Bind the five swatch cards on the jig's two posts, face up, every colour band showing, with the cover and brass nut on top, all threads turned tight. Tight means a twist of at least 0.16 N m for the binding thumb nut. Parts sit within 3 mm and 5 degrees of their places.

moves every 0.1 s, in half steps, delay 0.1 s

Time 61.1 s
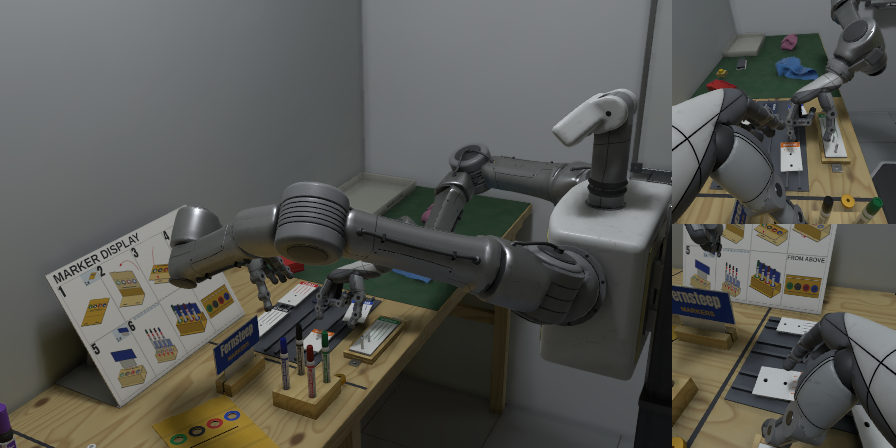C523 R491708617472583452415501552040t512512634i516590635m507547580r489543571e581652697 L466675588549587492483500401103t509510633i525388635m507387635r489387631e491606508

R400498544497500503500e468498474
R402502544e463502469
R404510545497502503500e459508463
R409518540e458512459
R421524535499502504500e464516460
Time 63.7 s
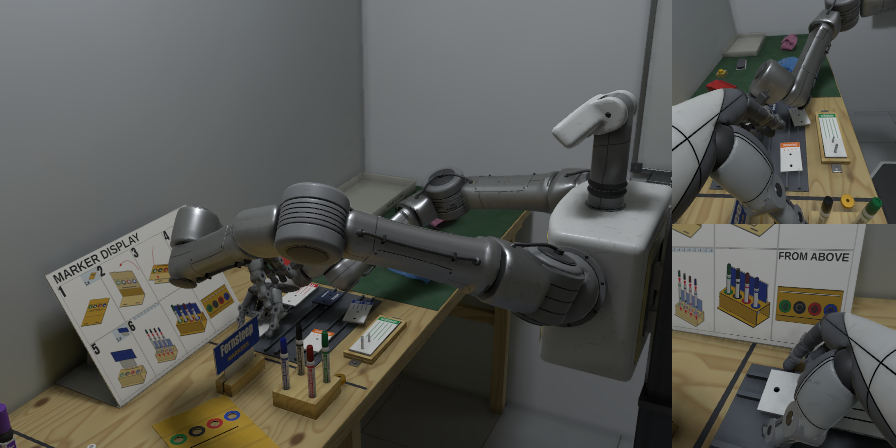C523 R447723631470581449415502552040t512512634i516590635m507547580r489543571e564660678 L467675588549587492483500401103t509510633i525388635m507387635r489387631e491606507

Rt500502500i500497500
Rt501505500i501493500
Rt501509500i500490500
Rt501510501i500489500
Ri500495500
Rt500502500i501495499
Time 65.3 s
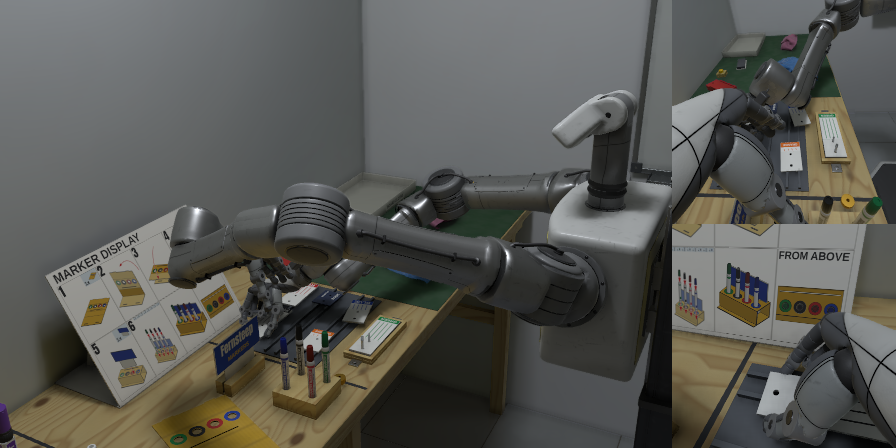C523 R447723631471581449415502552030t513516634i516578635m507547572r489544563e564660678 L466675588549587492483500401103t509510633i525388635m507387635r489387631e491607507

R511468497t502529494m500501497e502476507
R527460493t502529494r500501499e510476517
R547462489t502528494r500502499e519480528
R563462485t502528494m500501499e525480534
R581470480501500498500t502528494e533488539
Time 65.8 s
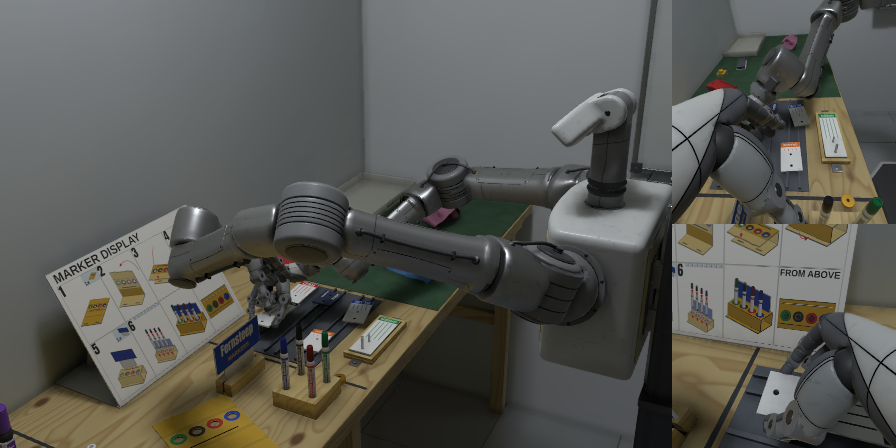C523 R454714629470581450415501553031t513516634i516578635m507548568r489546560e567655683 L466675588549587492483500401103t509510633i525388635m507387635r489387631e491606507

R590474476t502528494e536486540
R595478475501500498500t502528494
R597482474501500498500t502528494
R599488475501500496500t502528494e533496528
R601494473501500496500t502528494e534500526
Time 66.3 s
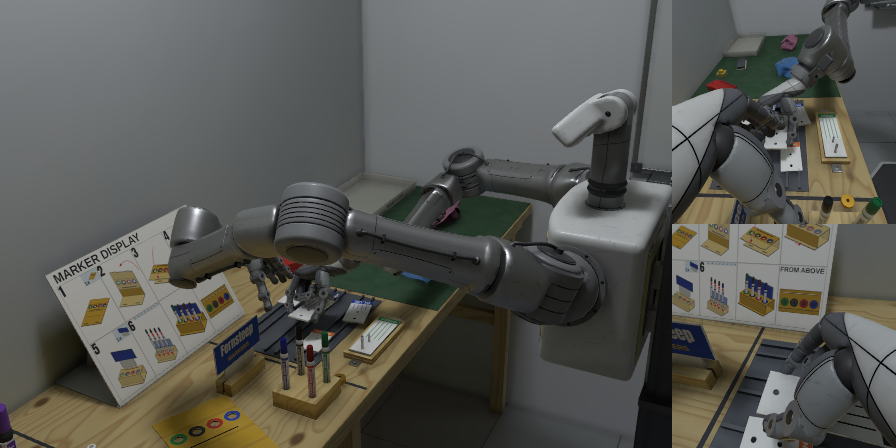C523 R480708622470582451416501554031t513516634i516578635m507549568r489547560e579653695 L466675588549587492483500401103t509510633i525388635m507387635r489387631e491606507

R601500473501500496500t502528494e533504524
R600506473t502528494e528510519
R598508472501500498500t502528494e525512515
R586508477t502528494e520516510
R566508482501500496500t502528494e513516506
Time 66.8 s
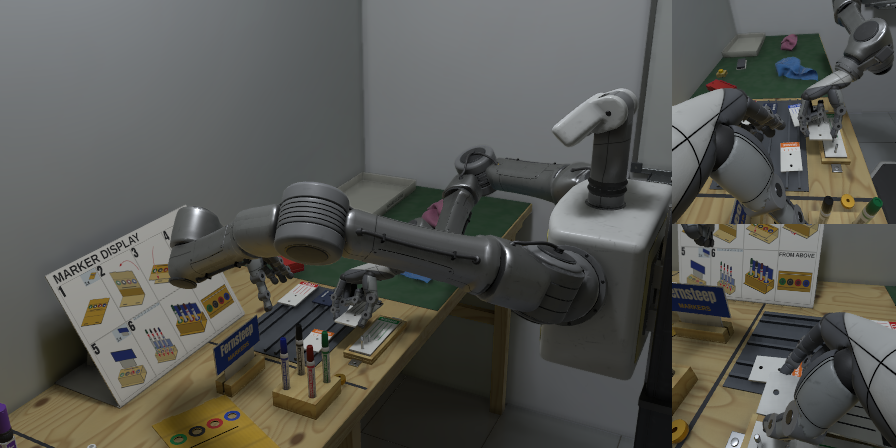C523 R503709616470582452416501555031t513516634i516578635m507549568r489547560e586655699 L466675588549587492483500401103t509510633i525388635m507387635r489387631e491606508

R543508488t502528494e508514502
R523506494t502528494e504506501
R511504497t502528494
Rt502529494
Rt502529494
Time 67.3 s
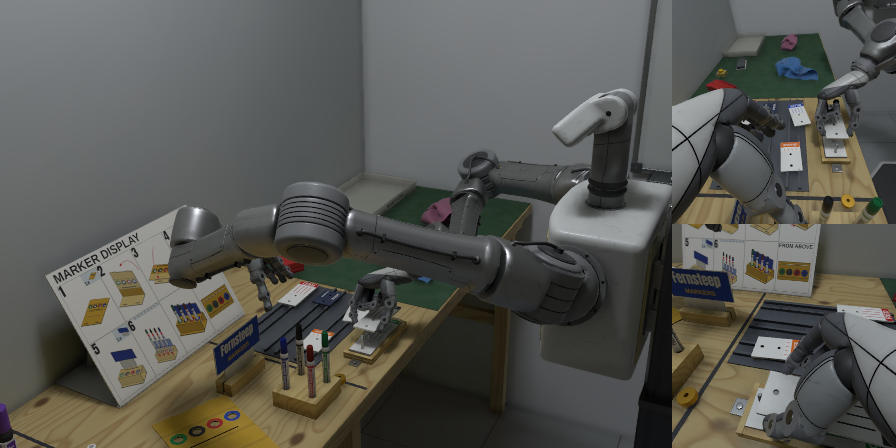C523 R511711613471583452416502555031t513516634i516578635m507549568r489547560e588658700 L466675588549587492483500401103t509510633i525388635m507387635r489387631e491606508

Rt502528494
Rt502528494
R501500498t502528494
R499500496t502529494
R498500493502500499500t502529494
R498500491t502528494
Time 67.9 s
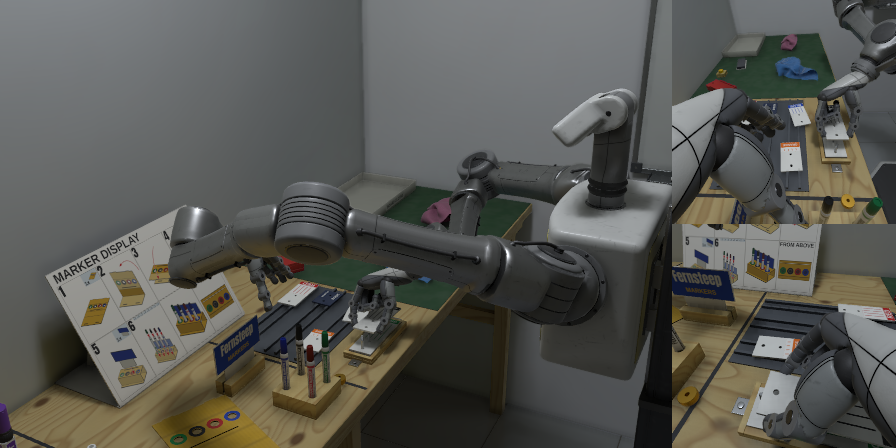C523 R510711613472583453416503555031t513516634i516578635m507549568r489547560e588658700 L466675588549587492483500401103t509510633i525388635m507387635r489387631e491606508

R497500489t502528494
R497500489502500501500t502528494
R496500491502498499500t502529494
R496500491502498499500t502529494
R496500491t502529494
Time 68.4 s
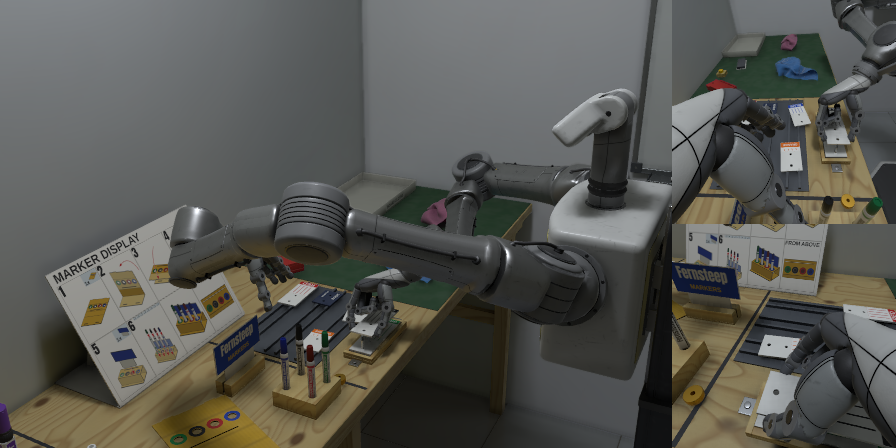C523 R509712610473585454416503554031t513516634i516578635m507549568r489547560e584658697 L466675588549587492483500402103t509510633i525388635m507387635r489387631e491606508

R498502493t502528494
R501504496t502528494
R502504499t502528494
R502504499t502529494
Rt502529494
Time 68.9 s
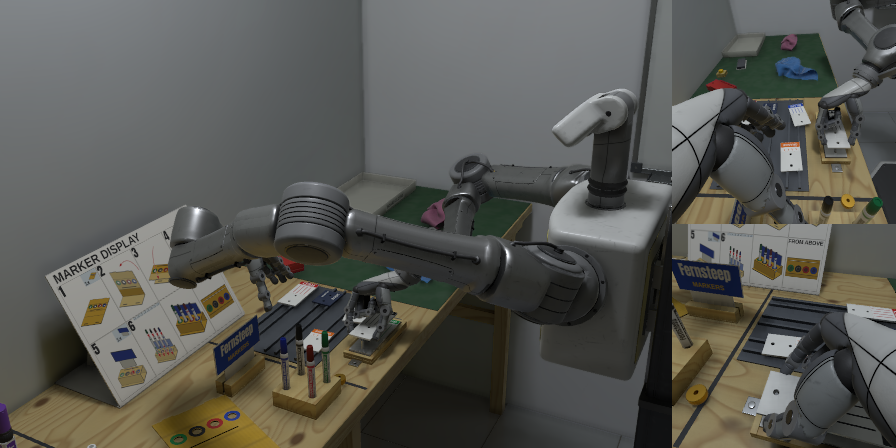C523 R508713609473585454416502554031t513516634i516578635m507549568r489547560e583659696 L466675588549587492483500402103t509510633i525388635m507387635r489387631e491606508

R504502501t502529494
R504502501t502528494
R502504501t502528494
Rt502528494
R502504501t502528494
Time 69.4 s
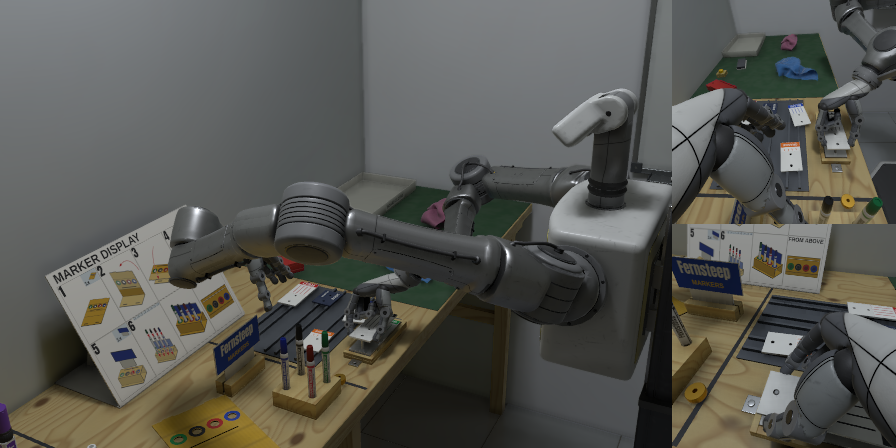C523 R508714609473585454416503554031t513517634i516578635m507549568r489547560e583660696 L466675588549587492483500401103t509510633i525388635m507387635r489387631e491606508

R504504501t502528494
R504504501t502528494
R502506501t502528494e497498497
R502506499t502528494
R502504499t502528494
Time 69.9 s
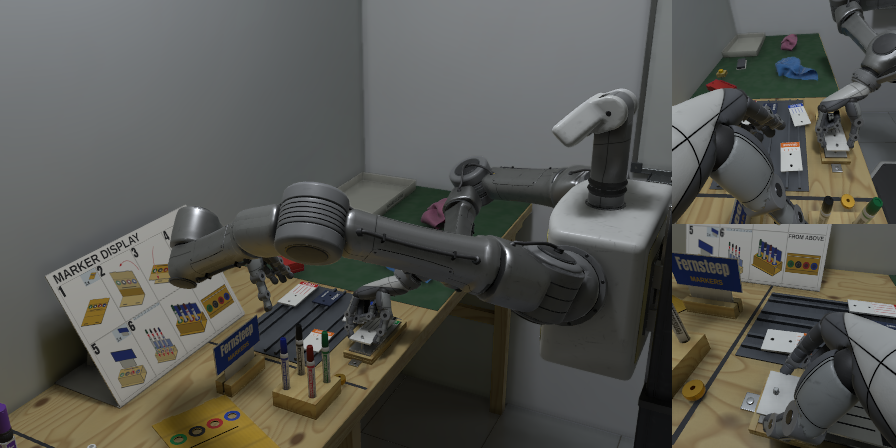C523 R508716609473585454416502554031t513517634i516578635m507549568r489547560e583661696 L466675588549587492483500401103t509510633i525388635m507387635r489387631e491606508

R502502501t502528494
R502504501t502528494
Rt502528494
Rt502528494
Rt502528494
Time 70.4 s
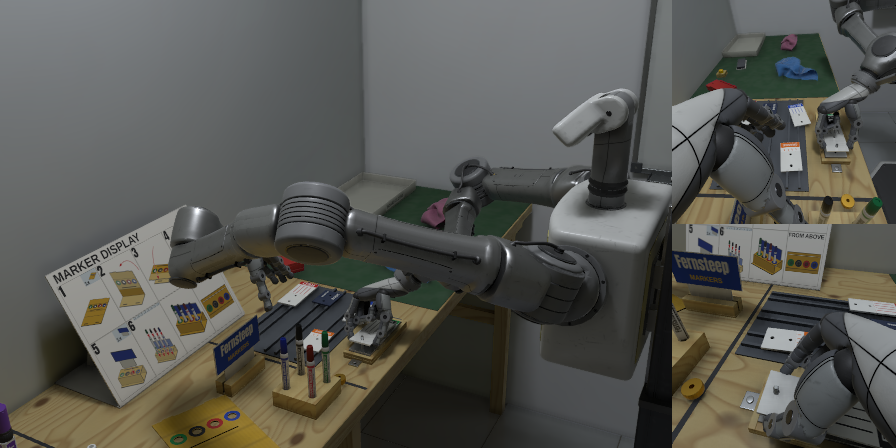C523 R508717609473585454416502554031t513517634i516578635m507549568r489547560e583661696 L466675588549587492483500401103t509510633i525388635m507387635r489387631e491606508

Rt502528494
Rt502528494
Rt502528494
Rt502528494
Rt502528494
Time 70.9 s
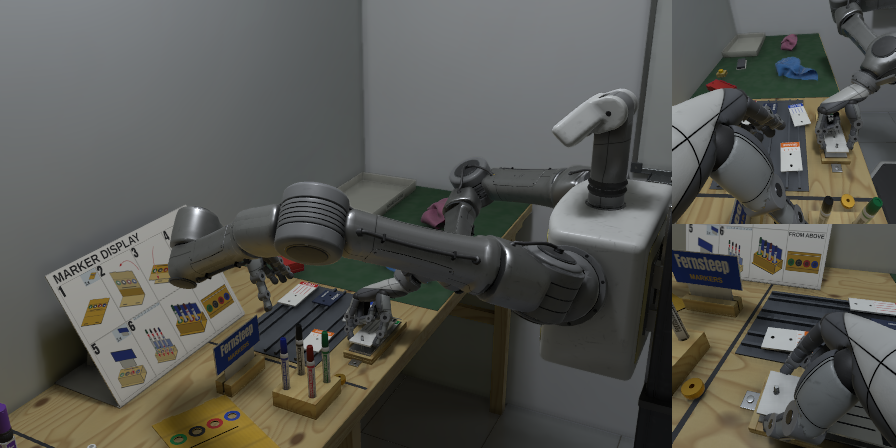C523 R508717609473585454416502554031t513517634i516578635m507549568r489547560e583661696 L466675588549587492483500401103t509510633i525388635m507387635r489387631e491606508

Rt502528494
Rt502528494
Rt503528494
Rt503528494
Rt503528494
R502502501t503528494
R502506501t503528494
R504510501t503528494
R504510501t503528494
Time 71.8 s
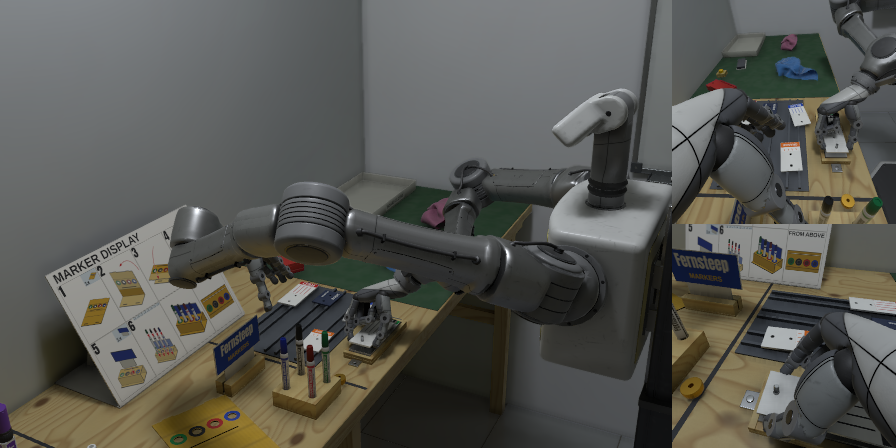C523 R508717609473585454416503554031t513517634i516578635m507549568r489547560e583662696 L466675588549587492483500401103t509510633i525388635m507387635r489387631e491606508

R502510501t503528494
R502508501t502522496i502480495
R502504501t501507499i501493499
Rt500499500i500501500
hold
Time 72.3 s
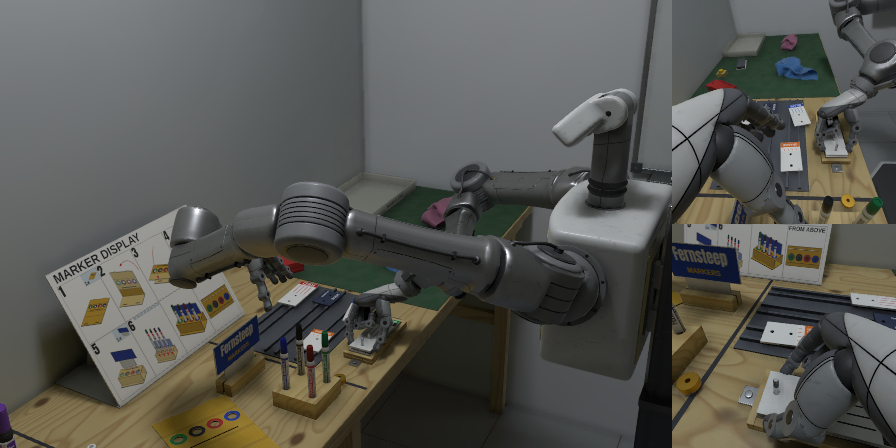C523 R508720609473585454416502554032t513516634i516579635m507549568r489547560e583664696 L466675588549587492483500401103t509510633i525388635m507387635r489387631e491606508

Ri500501500
Rt500499500
Rt500498500i500502500
Rt499494500i500508500m500499504r500498503
Rt499496500i500510500m500498507r500497507
Rt500499500i500506500m500498508r500497507
Rt500502500m500499508r500498507
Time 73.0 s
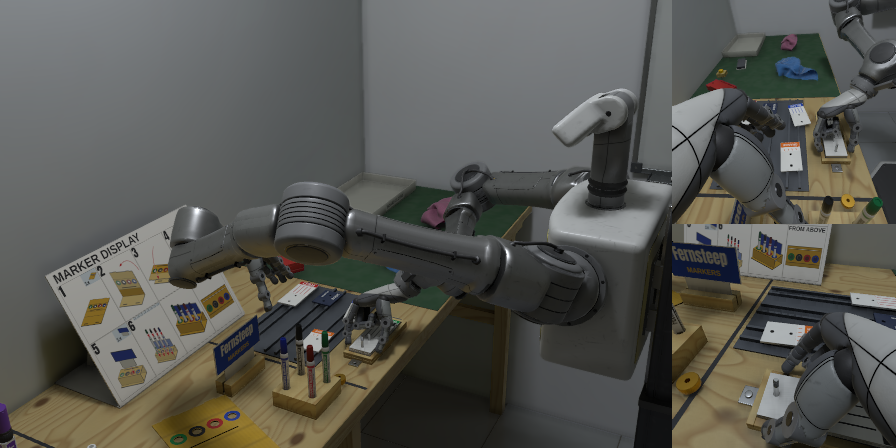C523 R508720609473585454416502554042t512510634i516588635m507548571r489545563e583664696 L466675588549587492483500401103t509510633i525388635m507387635r489387631e491606508

hold
Rm500501504r500500503
Rt500501500r500500502
hold
hold
R502490501
